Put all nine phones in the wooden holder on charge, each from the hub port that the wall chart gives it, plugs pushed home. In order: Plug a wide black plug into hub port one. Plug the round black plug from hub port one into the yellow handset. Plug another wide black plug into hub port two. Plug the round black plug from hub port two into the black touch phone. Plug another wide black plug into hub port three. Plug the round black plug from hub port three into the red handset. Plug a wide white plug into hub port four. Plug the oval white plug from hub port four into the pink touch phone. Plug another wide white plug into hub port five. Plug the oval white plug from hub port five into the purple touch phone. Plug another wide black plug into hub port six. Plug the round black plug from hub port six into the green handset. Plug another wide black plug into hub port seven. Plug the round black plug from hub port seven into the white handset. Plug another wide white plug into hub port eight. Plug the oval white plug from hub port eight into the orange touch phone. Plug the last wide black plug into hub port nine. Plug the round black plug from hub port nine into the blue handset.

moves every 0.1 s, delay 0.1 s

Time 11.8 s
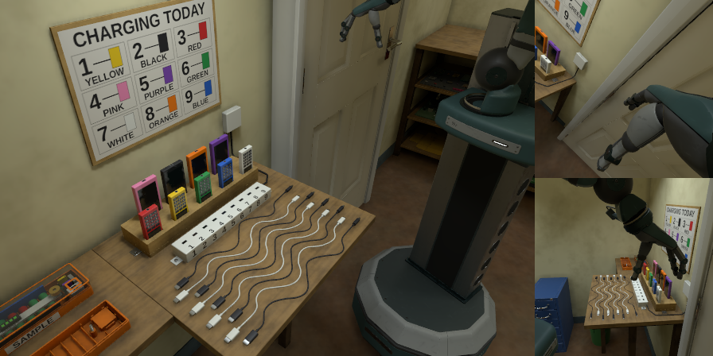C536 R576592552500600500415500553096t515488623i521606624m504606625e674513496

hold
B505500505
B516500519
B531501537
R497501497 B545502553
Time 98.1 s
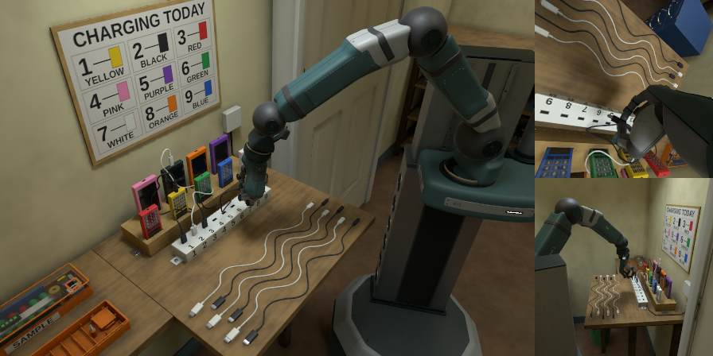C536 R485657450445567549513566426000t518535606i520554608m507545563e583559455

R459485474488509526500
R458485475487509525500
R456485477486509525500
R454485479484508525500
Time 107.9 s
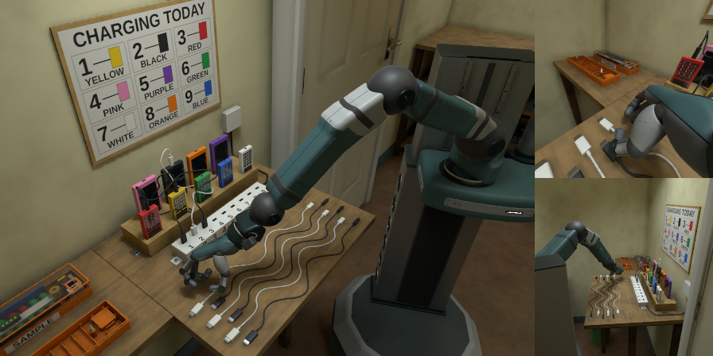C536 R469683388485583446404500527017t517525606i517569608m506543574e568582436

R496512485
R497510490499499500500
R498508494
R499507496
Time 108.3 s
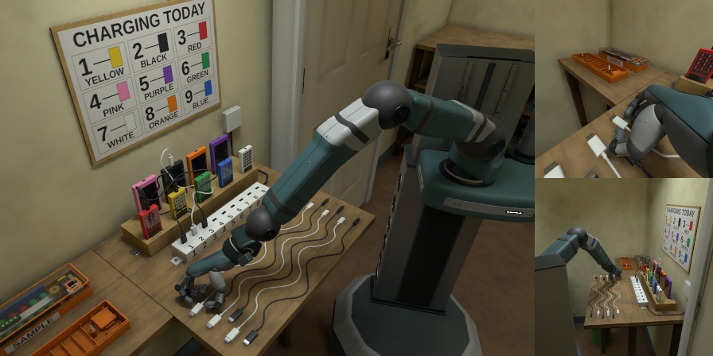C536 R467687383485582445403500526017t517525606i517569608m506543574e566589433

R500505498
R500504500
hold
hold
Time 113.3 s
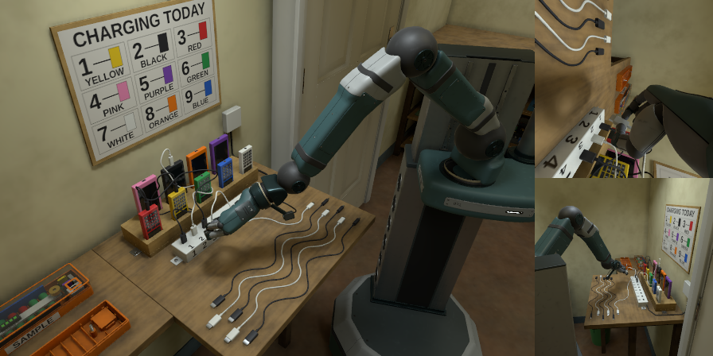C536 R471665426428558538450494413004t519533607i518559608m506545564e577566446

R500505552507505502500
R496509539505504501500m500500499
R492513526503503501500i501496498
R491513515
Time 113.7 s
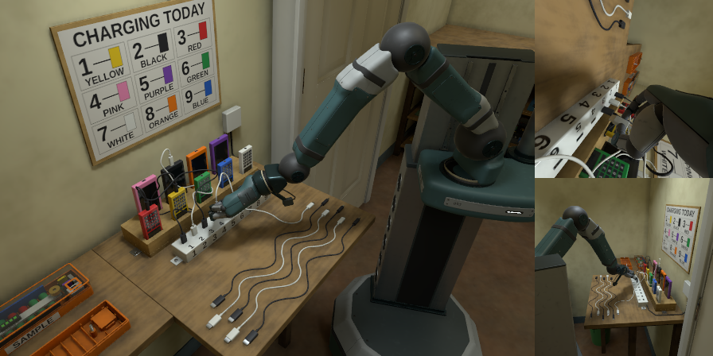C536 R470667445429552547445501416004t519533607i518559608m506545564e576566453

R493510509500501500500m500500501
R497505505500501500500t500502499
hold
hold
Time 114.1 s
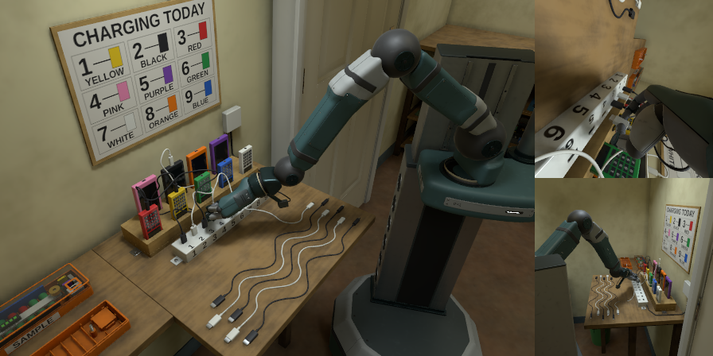C536 R468671449430552549444501417004t519533607i519559608m506545564e572570454

R500503499502499500500
R500507498504498500500
R500508498503498500500
R500506499
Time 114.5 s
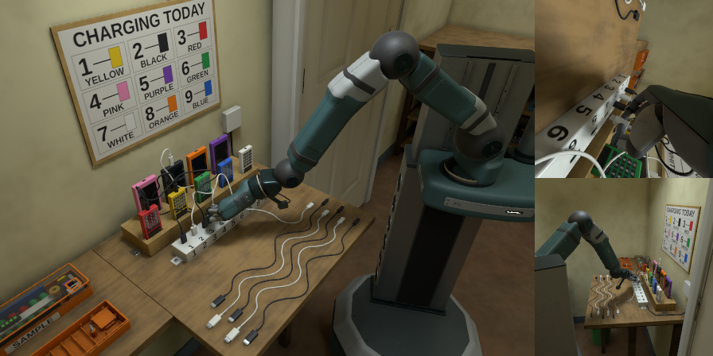C536 R468672448429550549445503417004t519533607i519559608m506545564e572570454

R500504500
R500505500t501503498i501495497
R499505501t501504498i501494497m500500499
R500504501t500502499i500496498
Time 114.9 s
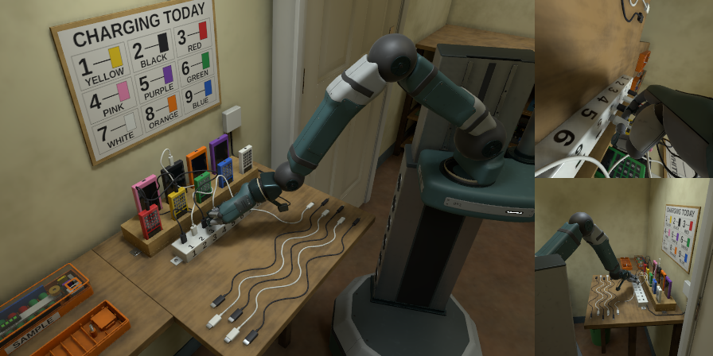C536 R468674448428550549446504416004t519533607i519559608m506545564e571572454

R500503501t501503498i501495497
Rt501504498i501494497
Rt501505497
Ri501493496
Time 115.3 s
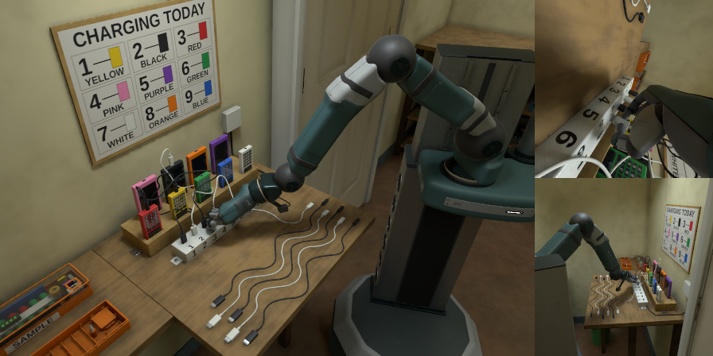C536 R468675448428550549446504416004t519533607i518558608m506545563e570572454

Rt501509496i502490495
Rt501515492i503485491m500500501
R499502501t502519489i504481488
R500505501i504481487m500501500
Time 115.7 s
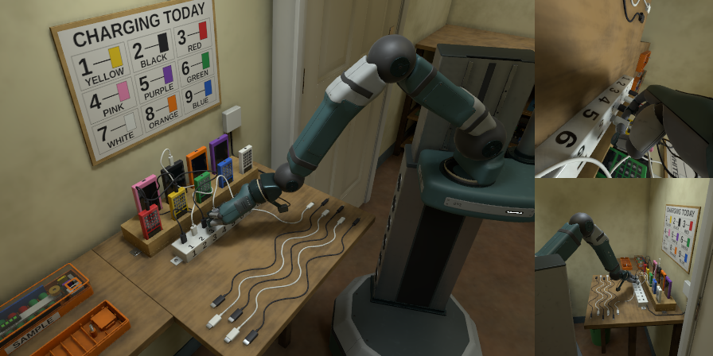C536 R468675448428550549446504416004t519533607i519558608m506545564e570572454

R500508501t502521488i504480487
R500511502m500500499
R501512502
R501511502
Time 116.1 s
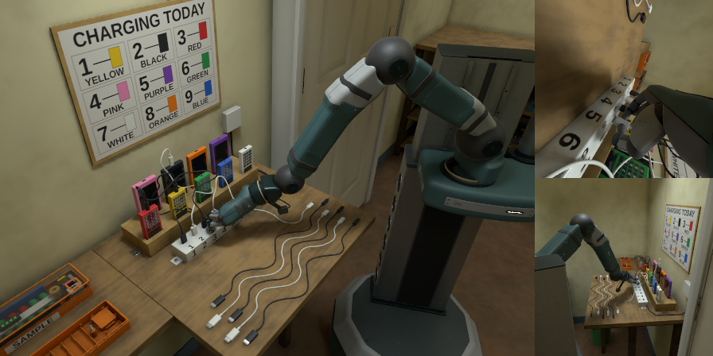C536 R468676448428549549446504416004t517533607i518558608m506545563e569573454

R500508503
hold
hold
R500504503t502511495i502489494
R500502503t499500500i500499500
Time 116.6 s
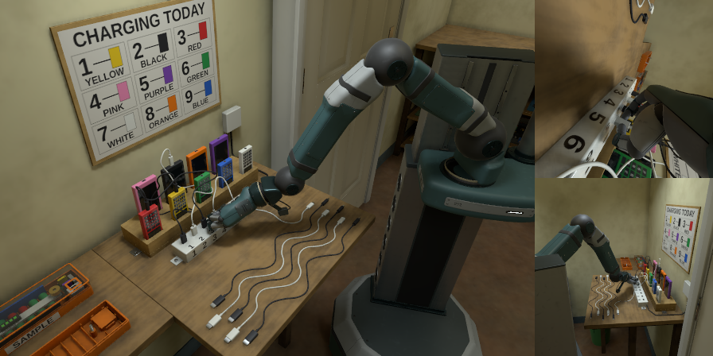C536 R468677448428549549446504416003t517533607i518559609m506545563e569574454

R500501503t500498500i500502500
Rt500495502i500504500
Rt500493499i499509499m500499503
Rt500495500i499509499m500500506
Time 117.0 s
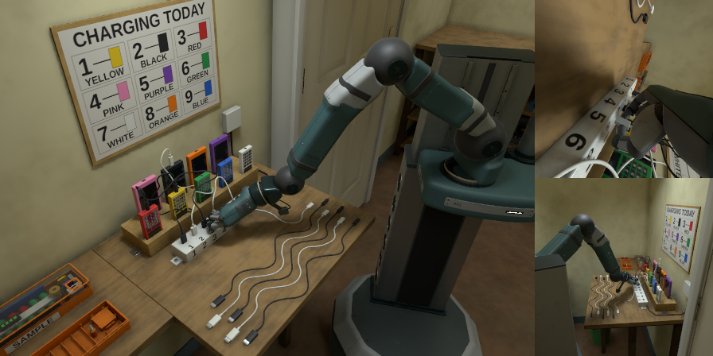C536 R468677448429550549445504416006t517532607i518560609m506545563e569574454

Rt500498499i499508499m500500506
R499500501500500500500m500500506
R501499499i499503500m500499505
R512492491500498500500m500499504
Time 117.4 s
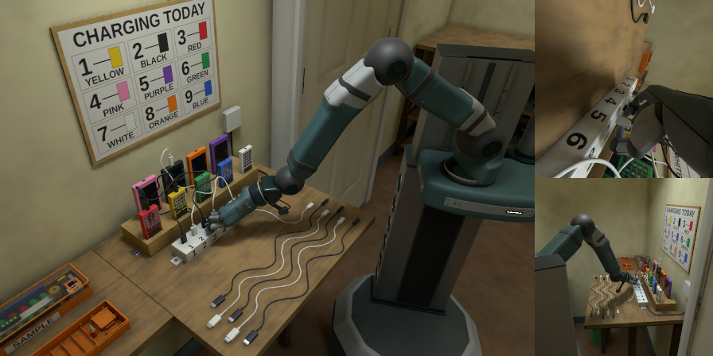C536 R468677449429550549445504416014t517527607i517569607m506544570e569574454

R524485484502496498500i500500501m500500503
R531483487507494492500i500497501
R533487495514491485500i500497500
R530492502517490480500
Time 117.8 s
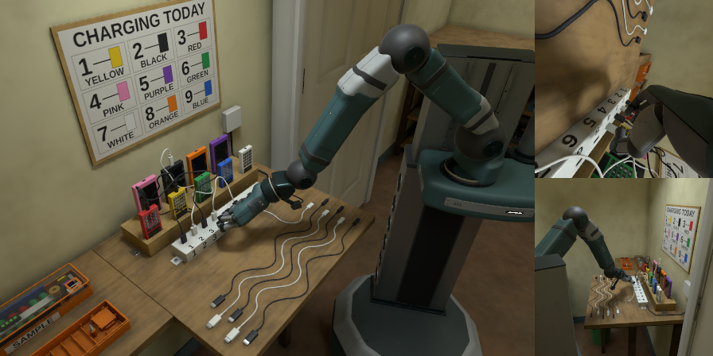C536 R478672444429552548452514413014t517527607i517569608m506544574e575566452

R527495506518489478500
R524497508517488477500i500499500
R524498509516487477500
R524498510515486477500
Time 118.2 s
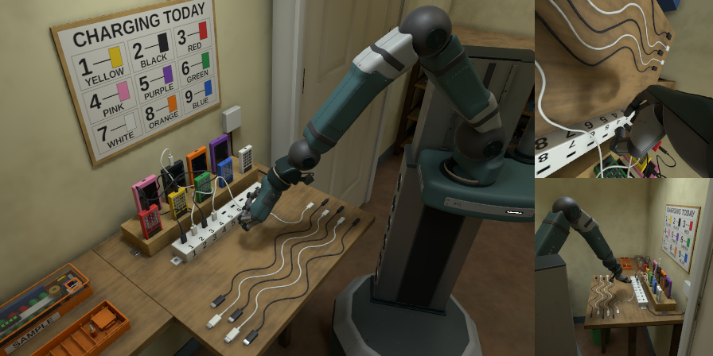C536 R489670445436558550473544414014t517527607i517568608m506544574e584558453

R525498510514485477500
R524497510512485476500
R524497511511484475500
R524497511509483475500
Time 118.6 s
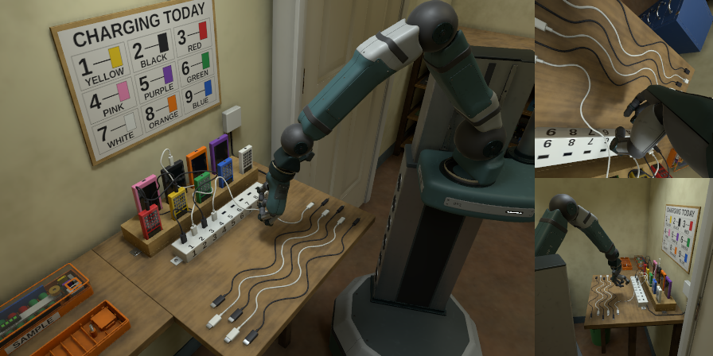C536 R501670449447569550514565425013t517527607i517567608m506544574e587556454

R524498511507483475500
R524498511506483475500
R524498510504483474500
R524498510502483474500
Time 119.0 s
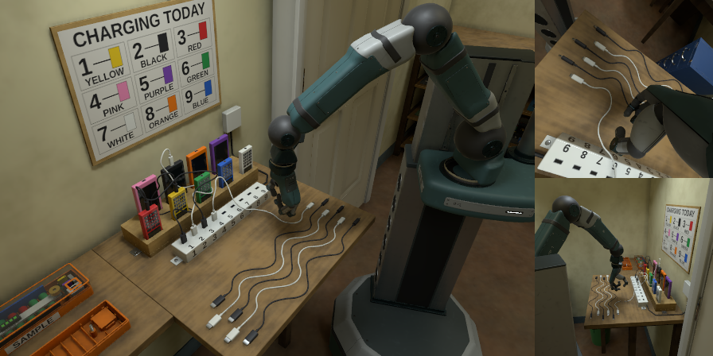C536 R512669454461580545553560440013t517527607i517567608m506544574e585557455

R523498510500484474500
R523498510498485474500
R523498510497485473500
R522499509495486474500
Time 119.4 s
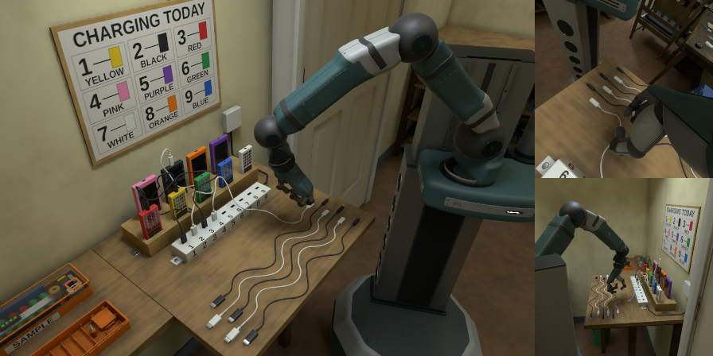C536 R523668458483591538583534456013t517527607i517567608m506544574e580562455

R520502509494488477500
R516509508495493483500
R511514508497496488500
R506516506498499494500
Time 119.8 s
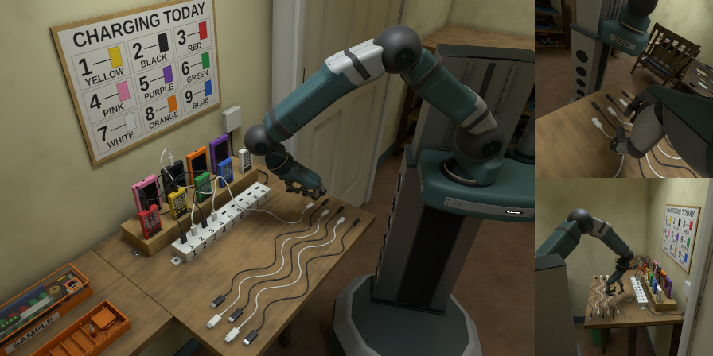C536 R531671461505595530595505468013t517527607i517567608m506544574e573568457

R503514504
R502508501
hold
R500500500
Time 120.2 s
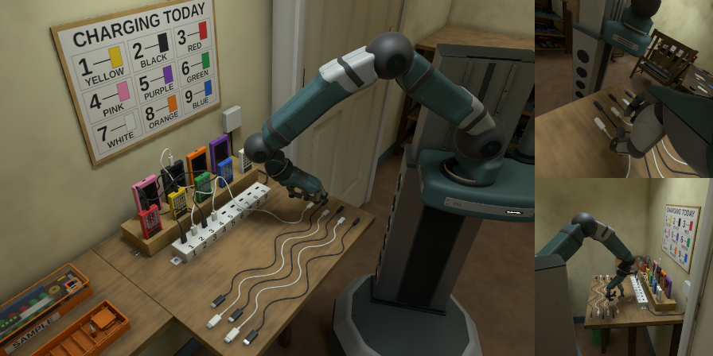C536 R533675463508595529595501469013t517527607i517567608m506544574e570572458

hold
R501502502
R504513509499501500500
R506523517498503500500
R506525518
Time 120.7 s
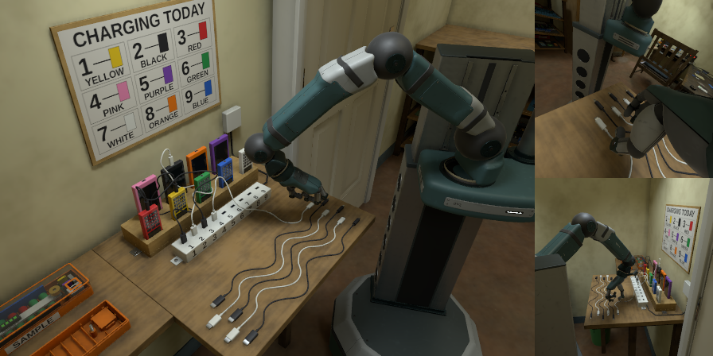C536 R533676463508595529595501468013t517527607i517567608m506544574e570572459

R505522514498502500500
R505517509
R503513505500501500500
R501509502
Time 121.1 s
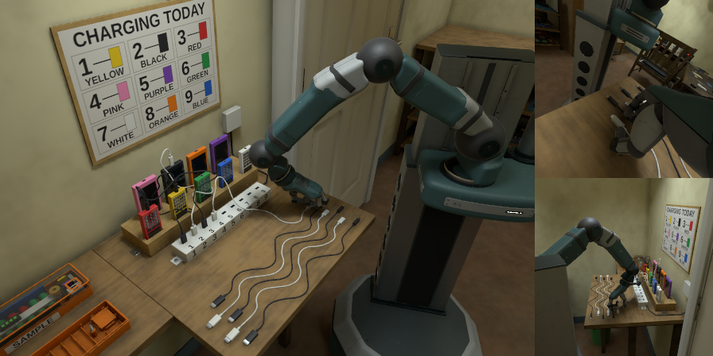C536 R536687470510596526594500465013t517527607i517567608m506544574e567576463

R500506500
R500503500500500500500
R500502500
Rt500499500
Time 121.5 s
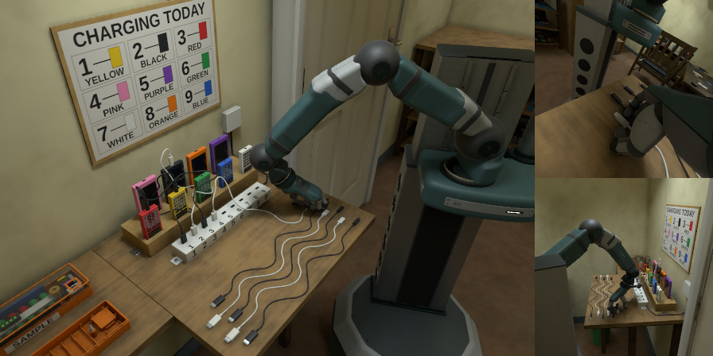C536 R536690471510596526593500464013t517527606i517567608m506544574e566578463

hold
Rt501504500i501495500
hold
hold
Ri500495500
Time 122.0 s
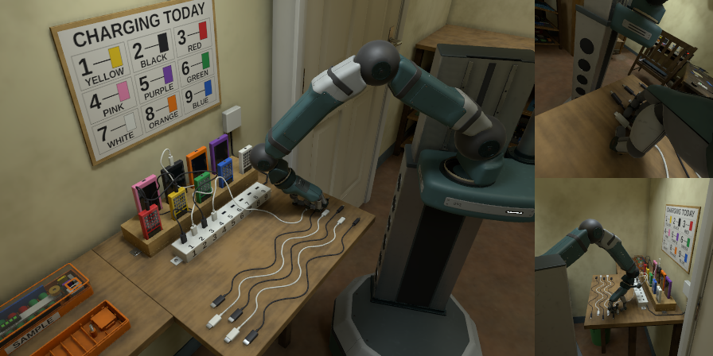C536 R536690471510596526593500464010t518529606i518564608m506544574e566578463

Rt500502500i500495500
Ri500495500
Rt500503500i501495500
hold
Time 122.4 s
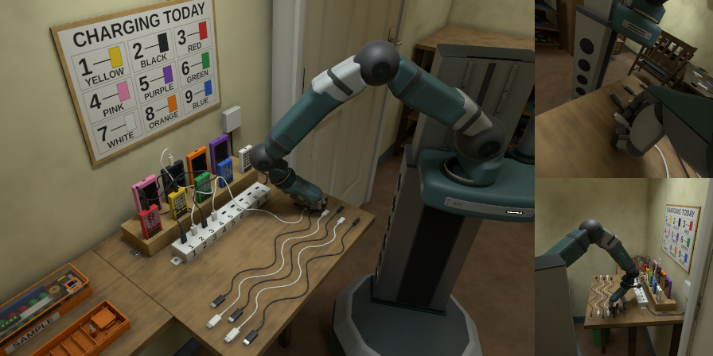C536 R536690471510596526593500464005t518532606i518560608m506544574e566578463

Rt499503500
Rt500502499i500497499
Rt501510495i502490494m500500497
Rt502516491i503484490
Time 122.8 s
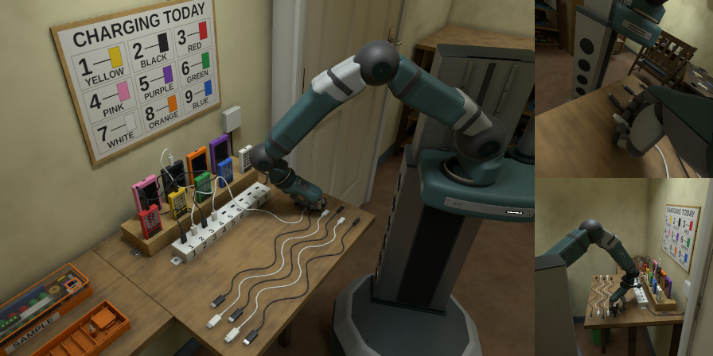C536 R536690471510596526593500464002t518534606i519558608m506544574e566578463

Rt502517491i503484490m500500497
Rt502515492i502485491m500500497
Rm500500497
Rt501513493i502486492m500500497
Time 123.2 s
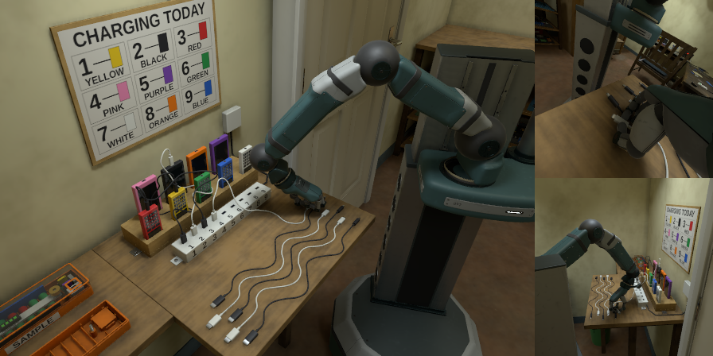C536 R536690471510596526593500464000t518535606i519557607m506544571e566578463

Rt501512494i502487493m500500497
Rt501511494i501488493m500500497
Rt501511495i501489494m500500497
Rt501510495m500500497
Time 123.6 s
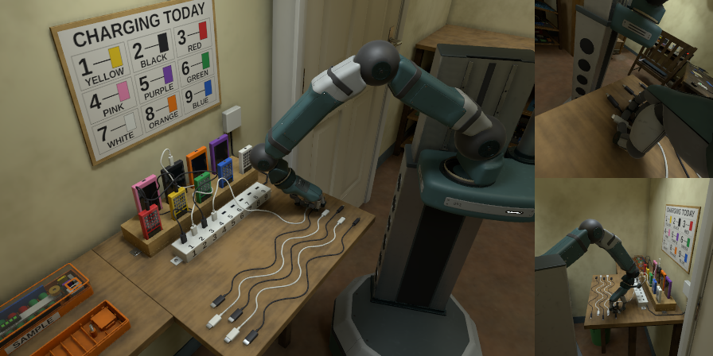C536 R536690471510596526593500464000t518535606i519556608m506544567e566578463

Rt501509496i498491495
Rt502508496m500501498
hold
Rt501507497i500492496
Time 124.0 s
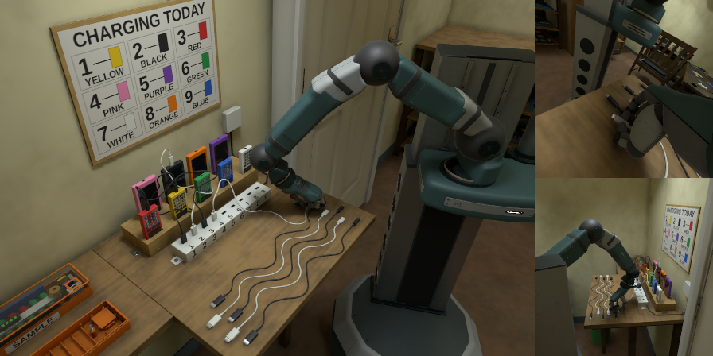C536 R536690471510596526593500464000t517535606i520556608m506544564e566578463

hold
hold
R500496499i501493497
R500490499
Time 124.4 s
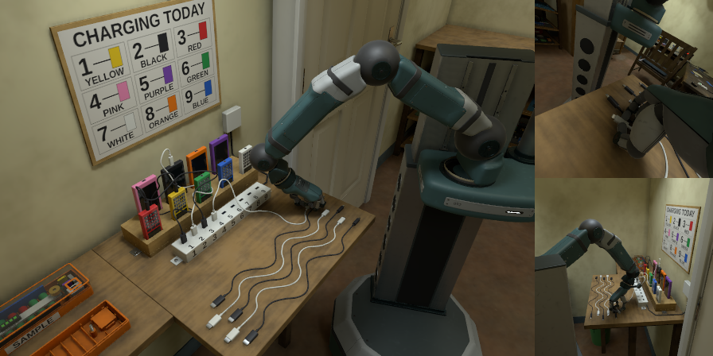C536 R536690471510596526593500464000t517535606i519556608m506545563e566578463

R500482500t501506498i501494497
R499476500500500501500t501503499i501496498
R493470498502502504500t501502499i501497498m500500501
R485465496504503509500m500499503
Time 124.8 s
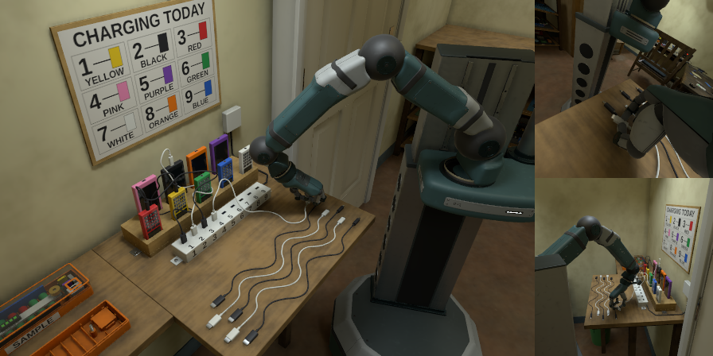C536 R535683471509596526593501464001t517535606i519556608m506545563e569574463

R476460493505505515500m500499504
R469456491506508519500t500503499
R465455491506509520500i500497499m500500502
R463455491505510521500
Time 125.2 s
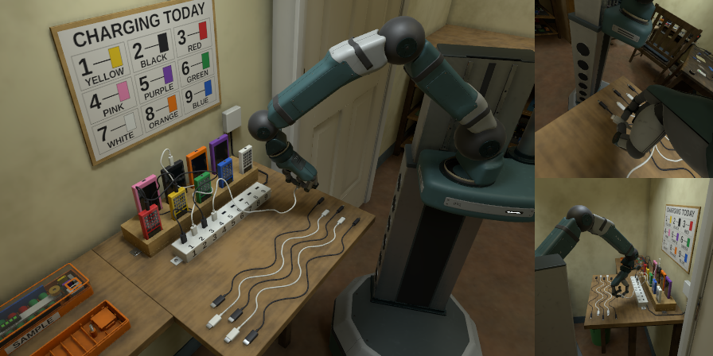C536 R526666468493594532588521458001t518534606i519556608m506544567e577564461

R462458491504511523500
R461462490503512524500
R458469490501513525500i501496498
R456475489499514526500t501504498
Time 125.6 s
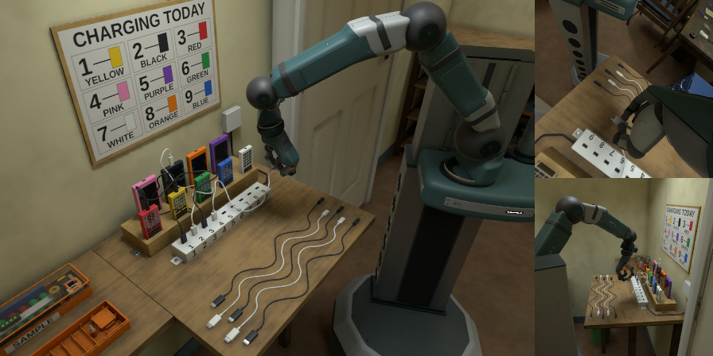C536 R509648465469586541569550447001t517534607i518556609m506544567e585557460

R456479489498514526500m500500499
R456481489496514526500i501496497m500500498
R456482489495514526500t501505498i501495497
R456482489493513526500m500501498
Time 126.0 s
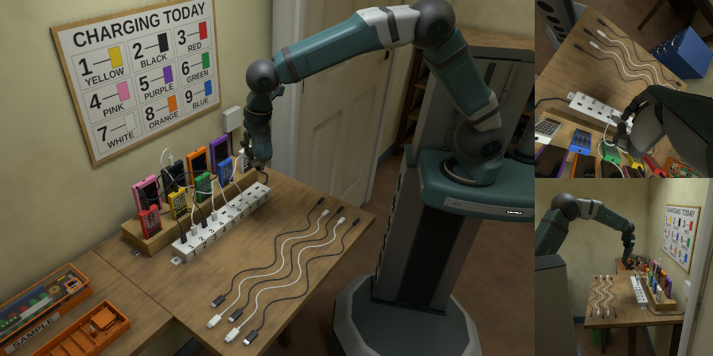C536 R489638460449572548534567434000t517535607i519556609m506544566e588555459

R456482489492513526500m500501498
R456483489490513525500
R456484488489512525500m500500498
R456487488488511525500
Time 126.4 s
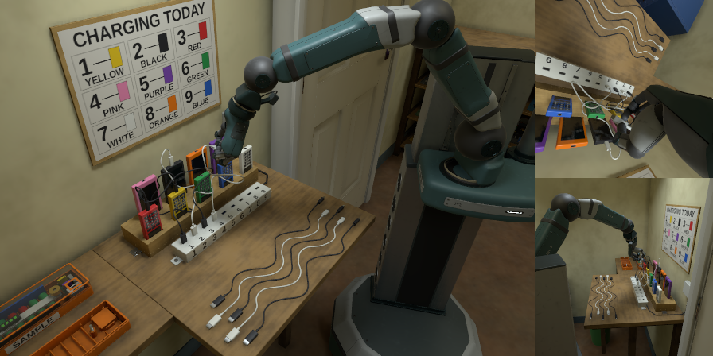C536 R470629457436557552495564423001t518535607i519556608m506545564e587556458

R456494488487510525500
R456502489486509525500
R456510488485508525500
R457515489485507524500
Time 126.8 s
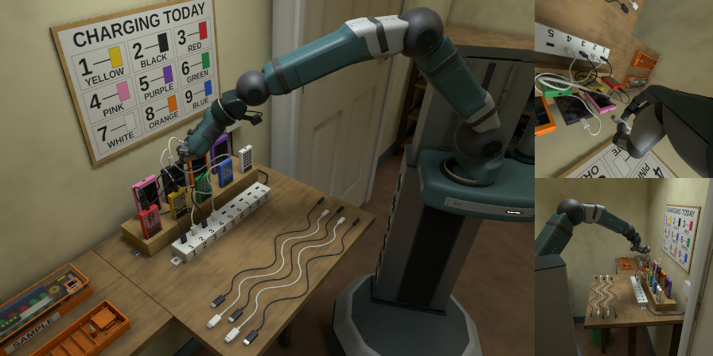C536 R451625452427543553464541416001t518535607i519556608m506545563e581561457

R458517490485505523500
R462518492486504521500
R469518497490503515500
R477516502494502509500
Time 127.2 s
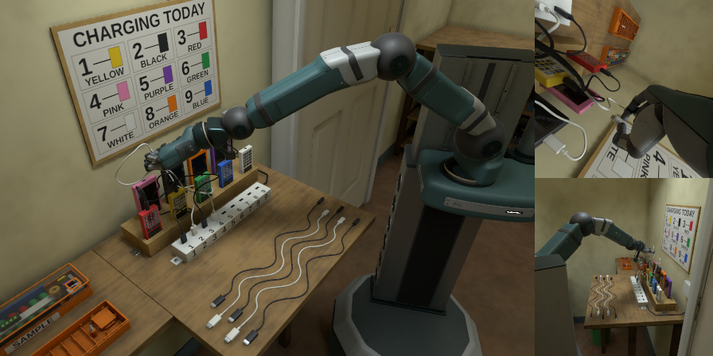C536 R433631449420530552448508415001t518535607i519556608m506545563e569573455

R485514504
R491511504500501502500i500496498
R496507503t500504498m500500501
Rt500503499i500497499m500500502
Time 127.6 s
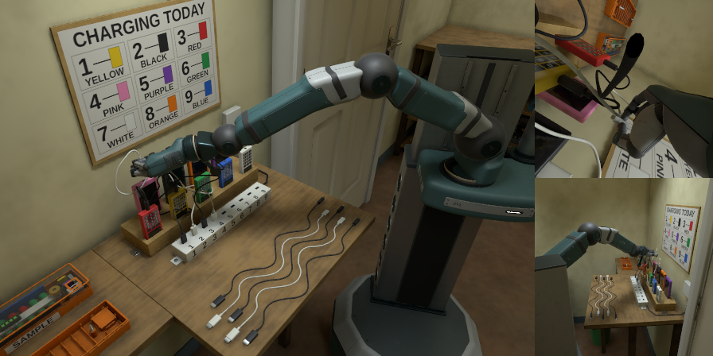C536 R425636450419526552446499416001t518535607i519556608m506545563e563583455

R500501500m500499503
Rm500499503
Rm500500503
Ri501496498
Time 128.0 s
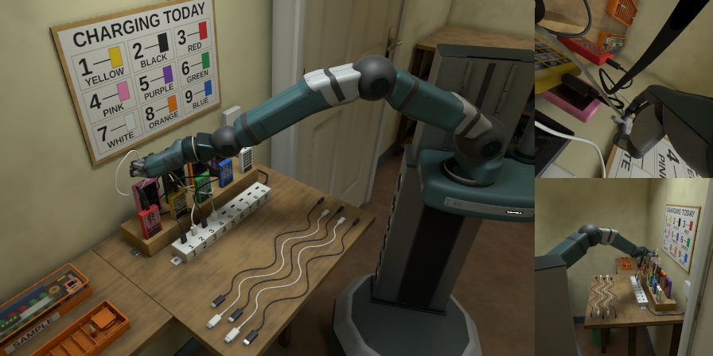C536 R425636451419526552446499416001t517535607i518556609m506544565e563583455

R502506499t501506497i501494496
R503512498t502509495i502491494m500500499
R502513498t502511495i502490494m500500498
R501509499501500500500m500500497
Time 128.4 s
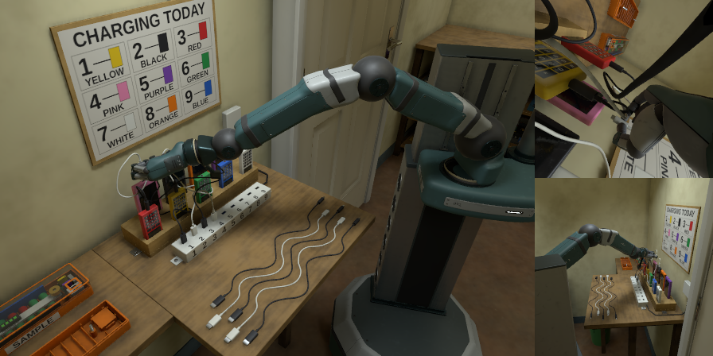C536 R426639450419526552446499416001t518535607i519556608m506544567e562584455

R501505500
R500502500500500500500m500501498
hold
hold
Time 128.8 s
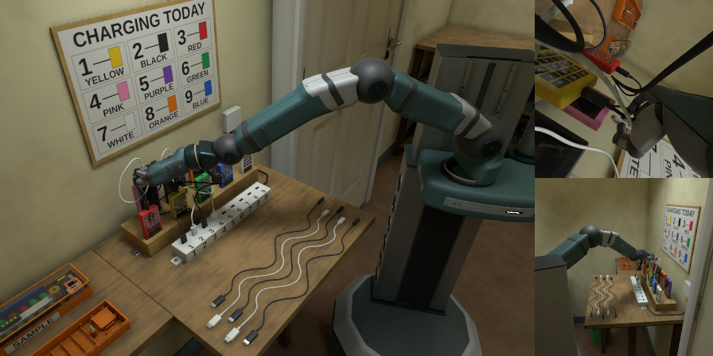C536 R426642450419526552446500416000t518535607i519556609m506545564e562585455

hold
hold
hold
hold
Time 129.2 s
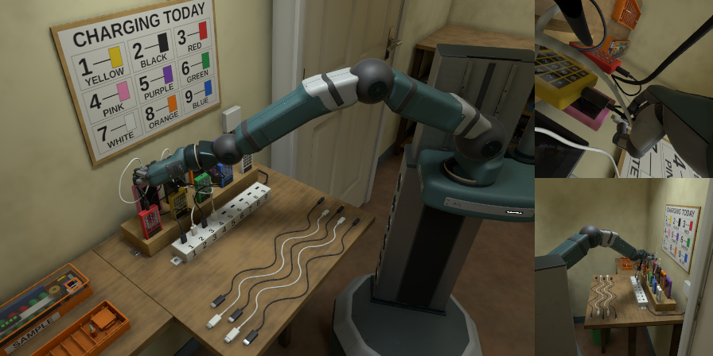C536 R426642450419526552446500416001t518535607i519556609m506545563e562585455

hold
hold
R500502500501500502500
R501504500501500504500
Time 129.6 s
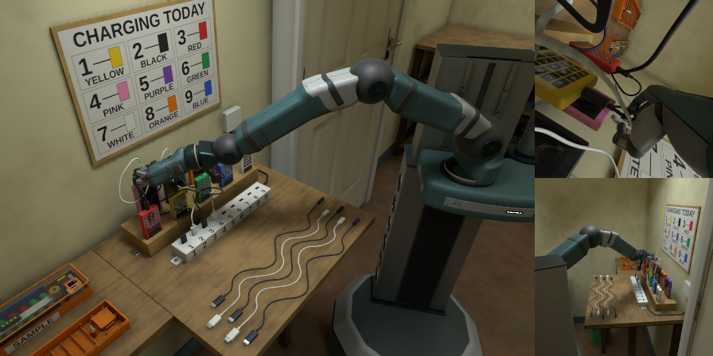C536 R426642450419526552446500416001t518535607i519556609m506545563e562585455

R501505499501500503500
R500505499
R500505500m500500499
R500506500t501511494i502489493
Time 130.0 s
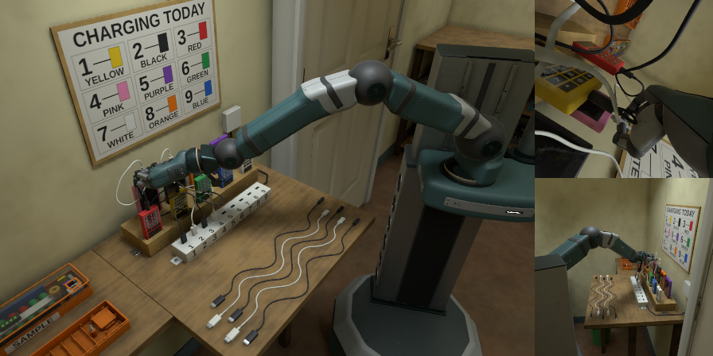C536 R426643450418522552446499416001t518535607i519556609m506545563e561586455

R500507500t502513493i503487492
R501508500t502515491i503485490
R501509500t503517490i504483489
R500510500t503519488i504482487
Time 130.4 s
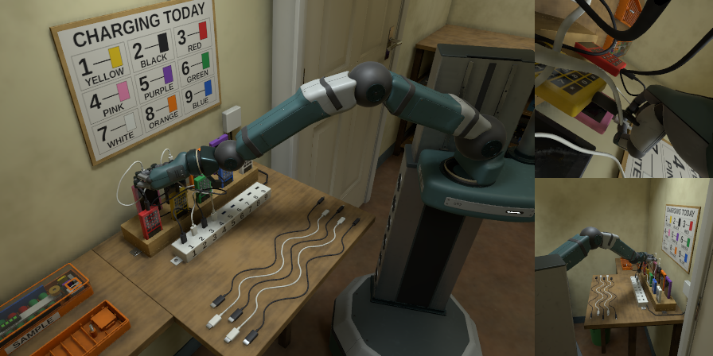C536 R426644450418522552446498416000t517535607i518556609m506545562e561587455

R500510501t504521487i505480485
hold
hold
R501508501
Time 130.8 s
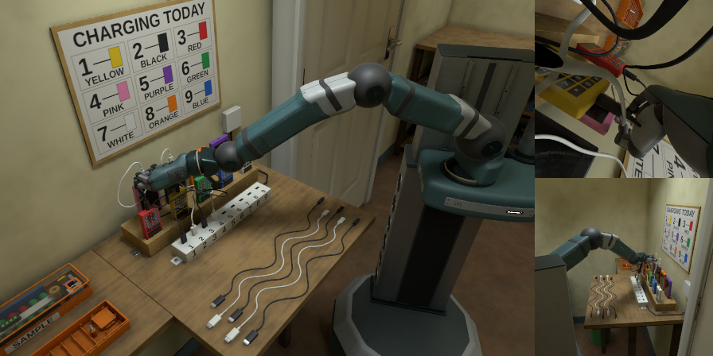C536 R426645450418522552446498416000t515537606i518556609m506545562e561587455

hold
hold
hold
hold
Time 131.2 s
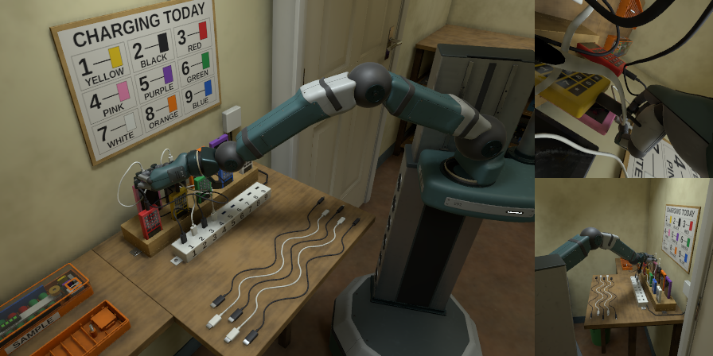C536 R426644451418522552446498416000t515537606i518556609m506545562e561587455

hold
R500505500
R500502500
R500504500
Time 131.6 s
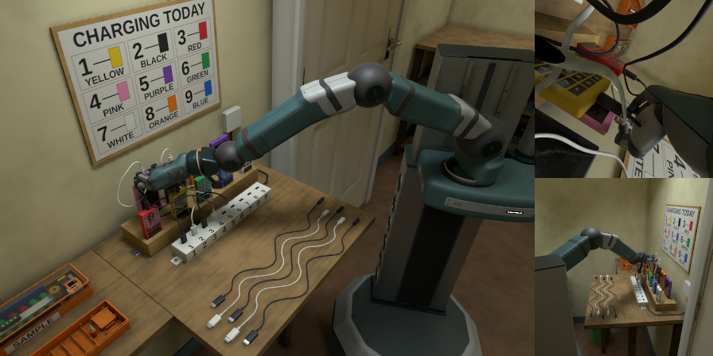C536 R426644451418522552446498416000t515537606i518556609m506545562e561587455

R500508500
R500511500
R500513501
R501514502
